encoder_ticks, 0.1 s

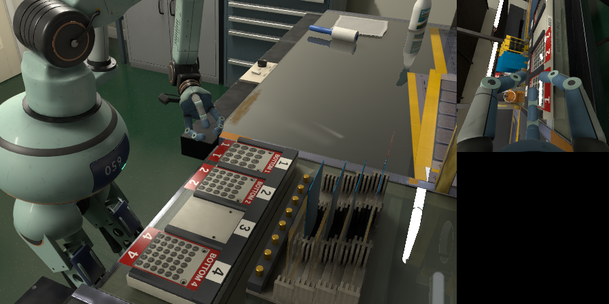R joints -70 63 119 -60 83 20, 235 167 860, 63 -76 -19, 6 29 -96, 25, tips 0 -21 146, 18 11 147, -18 10 147. Torso joints 284. Base. Camera 613 -677 1428, -29 77 -57, 93 36 1
1249,2761,3400,1361,2995,2281,25,0,-21,146,18,11,147,-18,10,147,284,0,0,2048

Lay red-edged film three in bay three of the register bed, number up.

1354,2677,3363,1368,3019,2316,26,0,-21,146,17,11,147,-18,11,147,284,0,0,2048
